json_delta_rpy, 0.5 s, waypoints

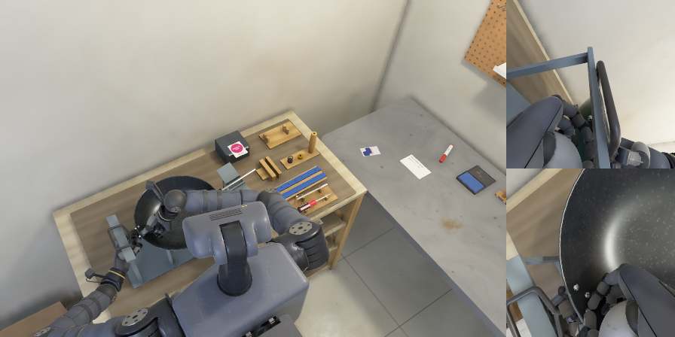R 510 115 179, -10 86 -50, 47 -40 -79, 0, tips 18 36 106, 19 56 108, 7 44 68, -9 40 60, -21 39 55. L 513 118 176, 2 -92 38, -96 8 25, 0, tips 17 -37 106, 19 -54 108, 7 -44 66, -10 -41 58, -22 -41 53. Base. Camera -295 183 1478, 52 -34 -78, -52 -85 2

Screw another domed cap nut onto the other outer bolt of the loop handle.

{"right": {"position": {"x": -0.7, "y": 1.0, "z": 0.5}, "rotation": {"roll": -6.1, "pitch": 23.7, "yaw": -14.5}, "thumb": {"thumb_x": 1.0, "thumb_y": 5.5, "thumb_z": -2.4}, "index": {"index_x": 1.2, "index_y": -6.2, "index_z": -3.3}, "middle": {"middle_x": 0.0, "middle_y": 0.0, "middle_z": -3.5}, "ring": {"ring_x": 0.0, "ring_y": 1.0, "ring_z": -3.4}, "little": {"little_x": -0.1, "little_y": 1.0, "little_z": -2.3}}, "left": {"position": {"x": -0.2, "y": -0.8, "z": 0.5}, "thumb": {"thumb_x": 0.7, "thumb_y": -3.1, "thumb_z": -1.7}, "index": {"index_x": 0.4, "index_y": 3.1, "index_z": -1.6}, "middle": {"middle_x": 0.0, "middle_y": 0.0, "middle_z": -0.1}, "ring": {"ring_x": -0.1, "ring_y": -0.1, "ring_z": -0.2}, "little": {"little_x": 0.5, "little_y": -0.2, "little_z": 0.7}}}
